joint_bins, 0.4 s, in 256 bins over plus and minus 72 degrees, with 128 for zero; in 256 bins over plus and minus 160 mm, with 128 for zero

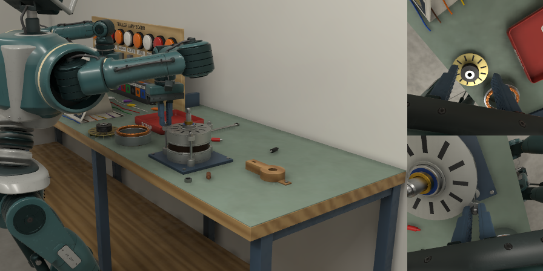R joints 103 39 -101 118 98 -83 -2, 381 -122 967, 0 0 -100, -98 18 0, 12. L joints 100 67 -88 121 99 -97 -80, 379 275 1018, 2 0 -100, 71 -71 1, 56. Torso joints 380. Base. Camera -466 -1493 1412, 56 77 -29, 81 -59 0

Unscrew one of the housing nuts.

126 128 130 128 127 127 105 1 128 128 128 128 128 128 128 129 128 128 128 128
